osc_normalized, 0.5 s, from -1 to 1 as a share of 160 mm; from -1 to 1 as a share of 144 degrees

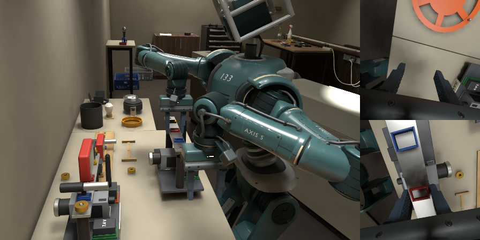R 257 -49 195, 0 1 -100, 100 -1 0, 39. L 249 359 203, 0 1 -100, 100 2 0, 57. Base. Camera 429 990 628, -17 -92 -35, -99 17 4

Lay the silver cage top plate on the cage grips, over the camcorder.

[-0.003, -0.002, -0.047, 0.000, 0.000, 0.000, 0.48, 0.000, 0.000, 0.000, 0.000, 0.000, 0.000, -0.04, 0.000, 0.000, 0.000]
